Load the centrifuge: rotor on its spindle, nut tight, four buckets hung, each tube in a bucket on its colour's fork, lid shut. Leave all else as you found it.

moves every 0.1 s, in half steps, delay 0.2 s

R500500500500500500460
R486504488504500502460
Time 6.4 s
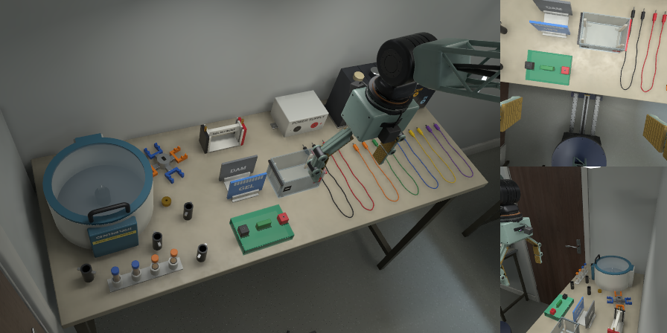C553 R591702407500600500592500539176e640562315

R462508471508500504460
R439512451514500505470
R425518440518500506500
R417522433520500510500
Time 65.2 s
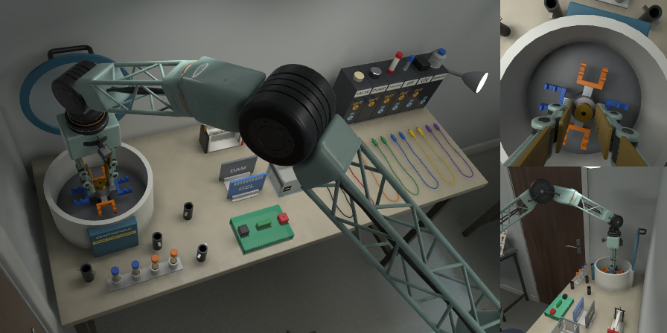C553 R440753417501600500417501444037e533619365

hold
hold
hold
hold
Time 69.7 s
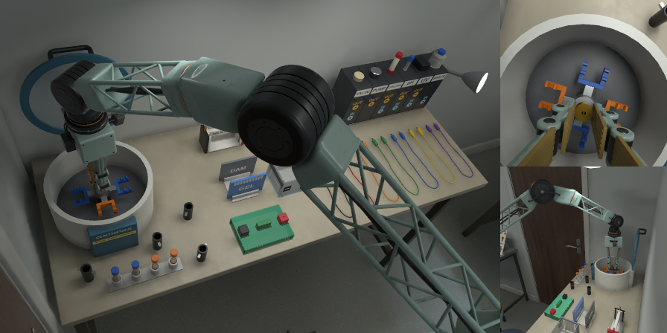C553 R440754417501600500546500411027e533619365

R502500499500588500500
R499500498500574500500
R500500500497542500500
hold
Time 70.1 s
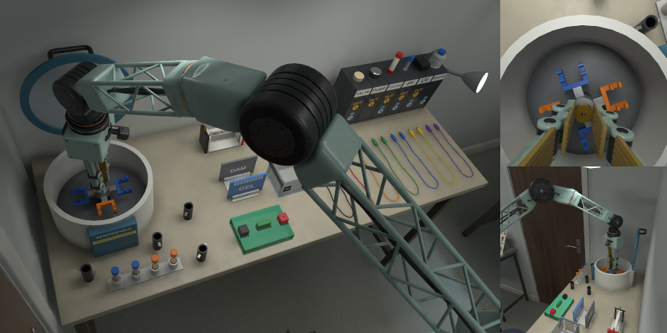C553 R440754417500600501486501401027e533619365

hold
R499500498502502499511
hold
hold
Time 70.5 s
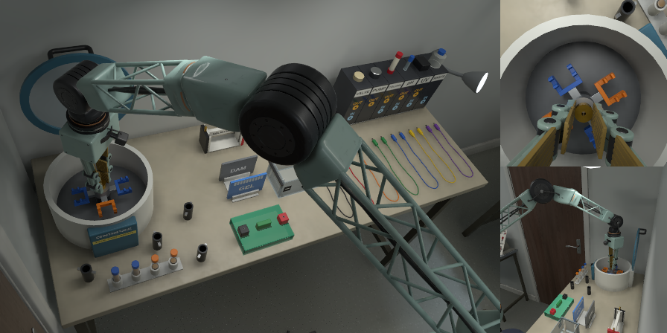C553 R440754417500600500469500405027e533619365

hold
R500500500
hold
hold
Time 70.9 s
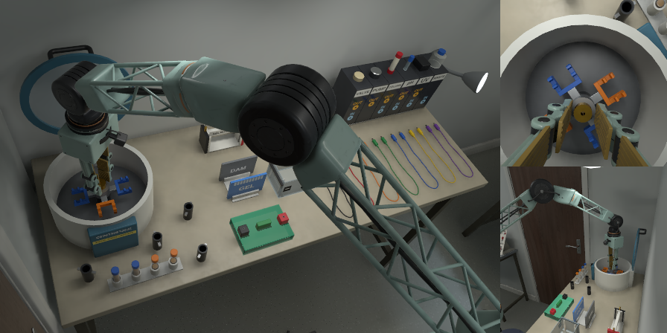C553 R440754417500600500468500405038e533619365

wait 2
R500474500
R503450500500498500500
R520444500498490501500
R542458498500478500509
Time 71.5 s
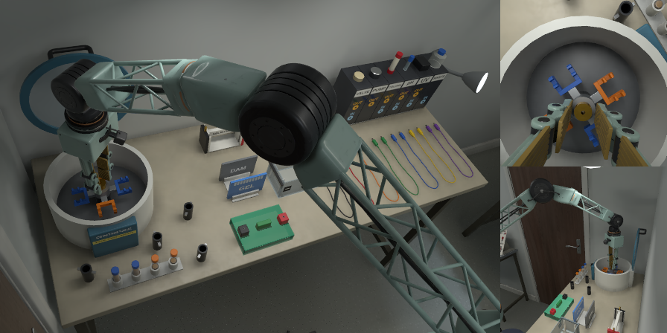C553 R440751417500600500468500405038e533619365

R573474496500458500500
R595480494499440498500
R606488496499430498500
R604494497499424498500
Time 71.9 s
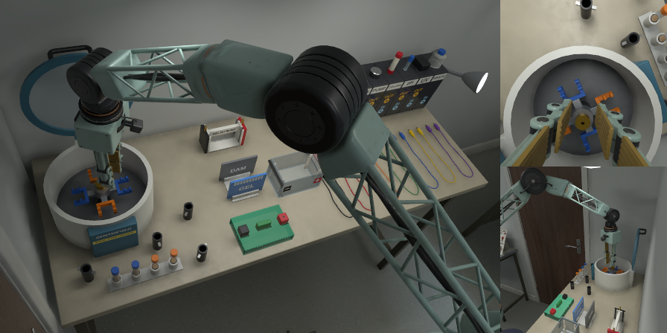C553 R451743416499600500490500401045e541608363

R602498494498422497500
R596502496499422496500
R594508497499424496500
R596516496499424496500
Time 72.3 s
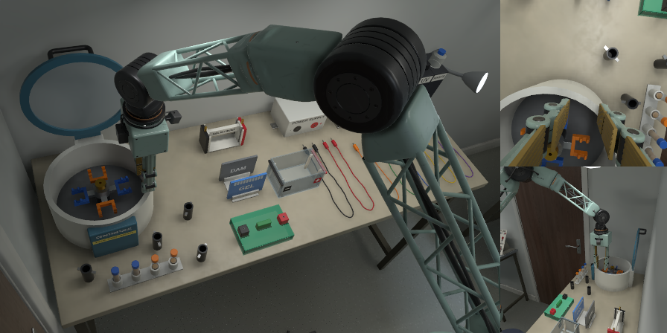C553 R472742415498600500544501410047e554593362

R593530496499424496500
R586554496499428496500
R570568496499438496500
R540572499499456496500
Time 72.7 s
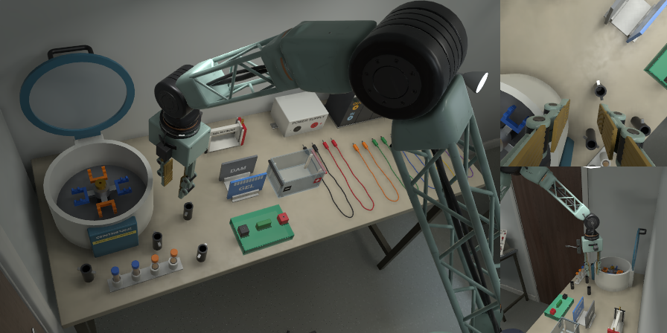C553 R492746414499600500585501447047e564585362

R517558499500474497500
R503530500
R502508499499498498500
hold
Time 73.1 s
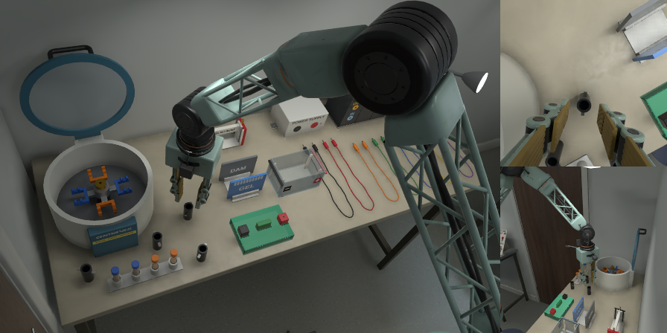C553 R500760414500600500596500474047e564587366

hold
R500522500
R500542500
R498550501
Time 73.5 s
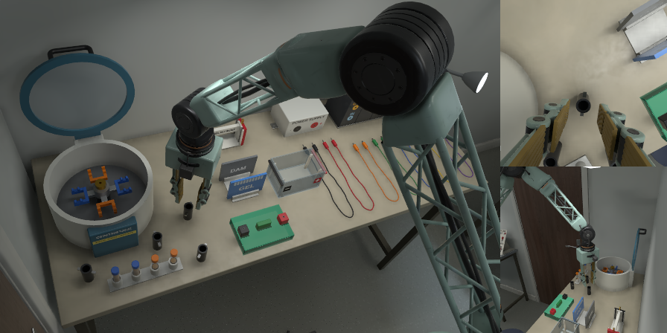C553 R500760414500600499596500474047e563588366

R500536500
R502520499
R500508500
hold
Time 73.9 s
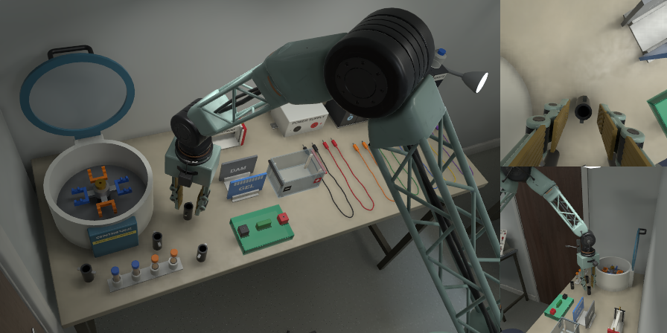C553 R500769414501600499596499474047e559593369

R500500500501500502470
hold
hold
hold
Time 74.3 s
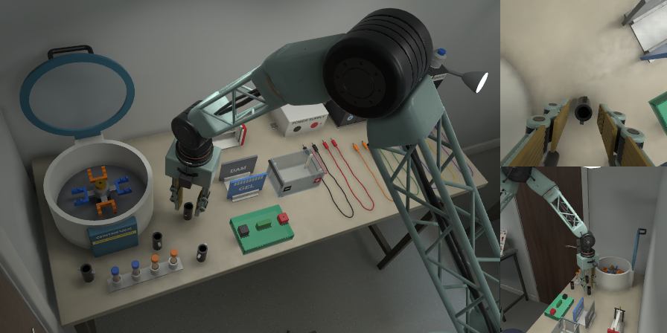C553 R500770414500600500596500474047e559593369

hold
hold
hold
hold
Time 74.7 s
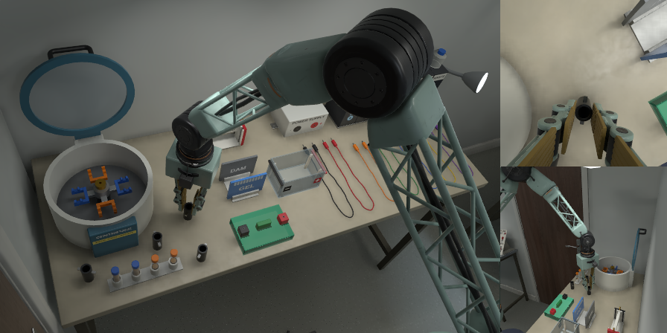C553 R500770414500600500596500474026e559593369

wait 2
R498472501500496500500
R497440500500494500500
R493410501499488498500
R484402502499482498500
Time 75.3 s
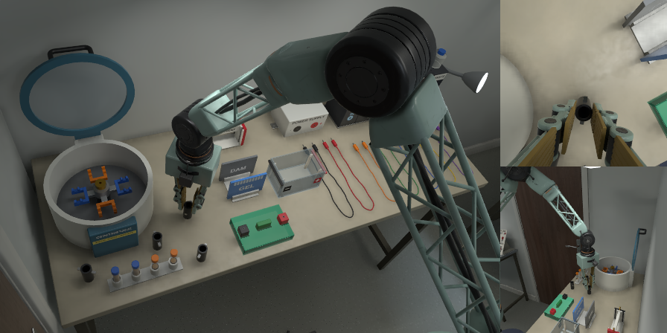C553 R499766414500600500597500475026e560592369

R469398506499476498500
R456402509500472500500
R437416514499468498500
R422430518499468498500
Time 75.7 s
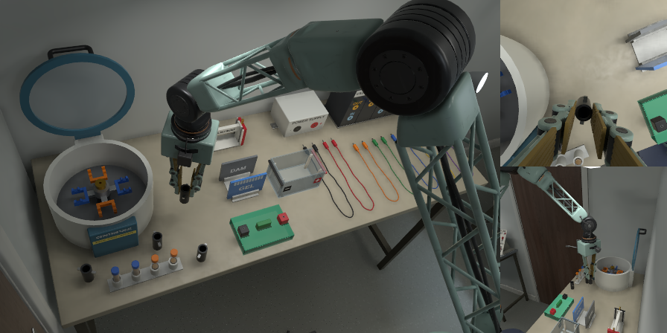C553 R495745415500600500599500489026e566584363

R409448520500468500500
R399466520501466502500
R392486521501468502500
R393504523500470503500
